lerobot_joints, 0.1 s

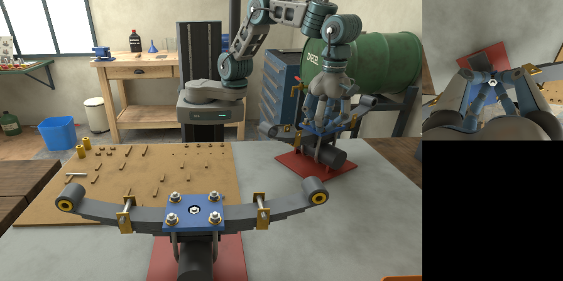R joints -65 35 31 76 -1 74 158, 521 372 165, -1 0 -100, -61 -79 0, 18, tips 0 -19 157, 19 0 157, 0 18 157, -18 0 157. Torso joints 592. Base. Camera 1216 36 487, -89 1 -46, 2 100 -2
{"j1.pos": -64.7, "j2.pos": 35.5, "j3.pos": 30.6, "j4.pos": 75.5, "j5.pos": -1.0, "j6.pos": 74.1, "j7.pos": 158.1, "grip.pos": 11, "thumb_x.pos": 0.0, "thumb_y.pos": -18.6, "thumb_z.pos": 157.0, "index_x.pos": 19.0, "index_y.pos": 0.0, "index_z.pos": 157.0, "middle_x.pos": 0.0, "middle_y.pos": 18.2, "middle_z.pos": 156.8, "ring_x.pos": -17.7, "ring_y.pos": 0.0, "ring_z.pos": 157.3, "t1.pos": 591.9, "forward.pos": 0.0, "left.pos": 0.0, "turn_left.pos": 0.0}

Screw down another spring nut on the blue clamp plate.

{"j1.pos": -63.3, "j2.pos": 33.6, "j3.pos": 30.1, "j4.pos": 76.2, "j5.pos": -0.8, "j6.pos": 73.9, "j7.pos": 145.9, "grip.pos": 14, "thumb_x.pos": 0.0, "thumb_y.pos": -20.9, "thumb_z.pos": 157.0, "index_x.pos": 21.1, "index_y.pos": 0.0, "index_z.pos": 156.9, "middle_x.pos": 0.0, "middle_y.pos": 20.5, "middle_z.pos": 156.8, "ring_x.pos": -19.9, "ring_y.pos": 0.0, "ring_z.pos": 157.3, "t1.pos": 591.8, "forward.pos": 0.0, "left.pos": 0.0, "turn_left.pos": 0.0}
